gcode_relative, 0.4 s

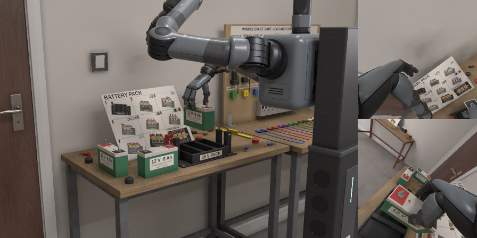R 473 64 219, -1 0 -100, 16 99 0, 45, tips 16 16 124, 26 76 125, 6 77 125, -15 77 121. L 589 152 481, 0 0 -100, -100 0 0, 96, tips 17 13 122, 29 -106 123, 6 -107 125, -18 -107 121. Base. Camera -695 1298 538, 71 -67 -22, -69 -72 0

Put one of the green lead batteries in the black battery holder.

T1 G91 G1 X-6.6 Y11.0 Z-56.3 A0.1 B-0.2 C1.7 S30.0
